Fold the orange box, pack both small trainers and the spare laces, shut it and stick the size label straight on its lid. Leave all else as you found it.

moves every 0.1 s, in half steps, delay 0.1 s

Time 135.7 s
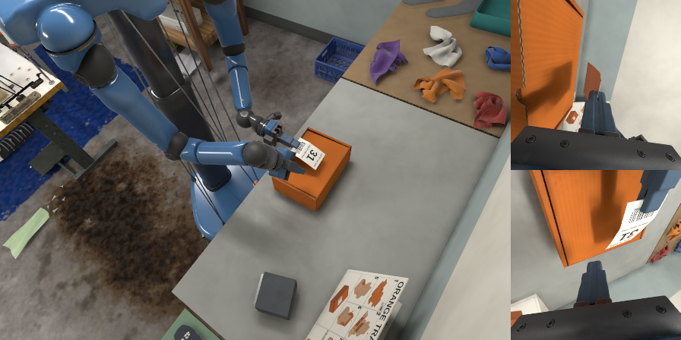C558 R503754396557580516536458583000e397727415 L501758424582514444511401492000e444726533

R497498501
hold
hold
R502502501
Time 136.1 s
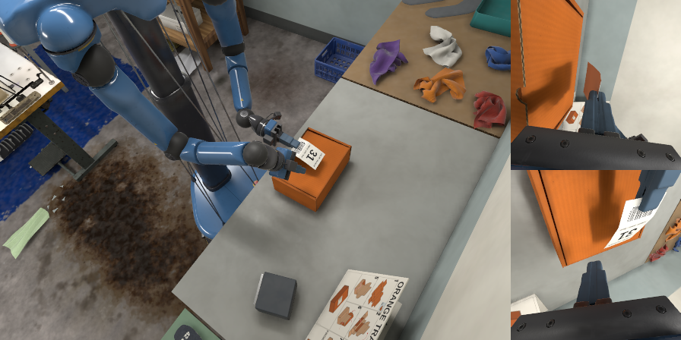C558 R503754396558580516536457583000e397727415 L501758424582514444511401492000e444726533

hold
R502500501
hold
hold
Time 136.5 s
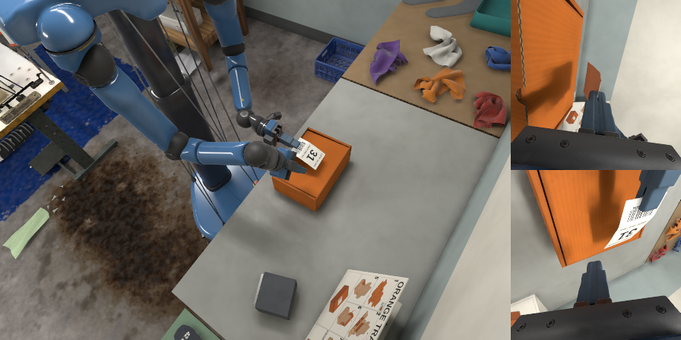C558 R503754396558580516536457583000e397727415 L501758424582514444511401492000e444726533

R518510513500498500500 L504512491500502500500
R537520527 L506526483500504500500
R545524534 L510532480500504500500
R545524534500498500500 L509532482499504502500
